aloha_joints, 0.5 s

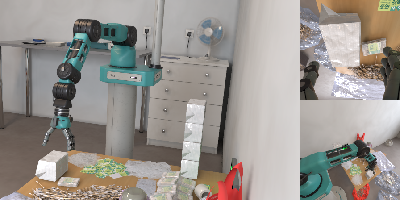R joints 8 81 71 -2 15 -98, 628 -81 132, 22 -1 -98, 0 100 -1, 104, tips 0 -60 122, 19 59 123, 0 59 123, -19 59 123. Camera 1826 540 647, -96 -20 -22, -22 97 7
[0.146, 1.406, 1.246, -0.028, 0.268, -1.710, 0.98, 0.000, -0.060, 0.122, 0.019, 0.059, 0.123, 0.000, 0.059, 0.123, -0.019, 0.059, 0.123]

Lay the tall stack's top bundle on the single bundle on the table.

[-0.017, 1.160, 1.616, 0.009, 0.147, -1.558, 1.00, 0.000, -0.064, 0.122, 0.019, 0.063, 0.123, 0.000, 0.063, 0.123, -0.019, 0.063, 0.123]
